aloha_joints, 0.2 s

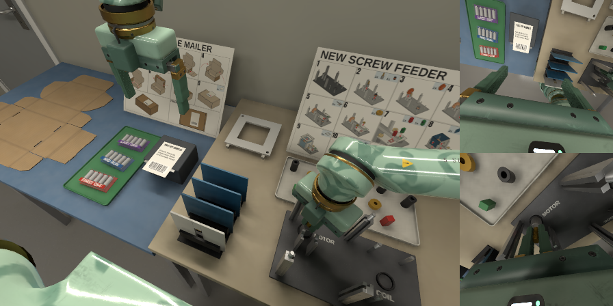R joints 96 20 -111 111 -122 84 -83, 385 -54 911, 1 0 -100, -49 -87 0, 11. L joints 130 63 -108 119 147 -115 92, 394 293 1134, 0 0 -100, 0 -100 0, 110. Torso joints 351. Base. Camera 133 31 1383, 59 26 -76, 39 -92 0
[2.272, 1.105, -1.891, 2.075, 2.563, -2.003, 1.603, 1.00, 1.676, 0.358, -1.933, 1.929, -2.135, 1.458, -1.454, 0.10, 0.351, 0.000, 0.000, 0.000]

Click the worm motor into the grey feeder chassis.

[2.272, 1.104, -1.891, 2.074, 2.562, -2.003, 1.603, 1.00, 1.667, 0.355, -1.938, 1.923, -2.139, 1.452, -1.453, 0.00, 0.351, 0.000, 0.000, 0.000]
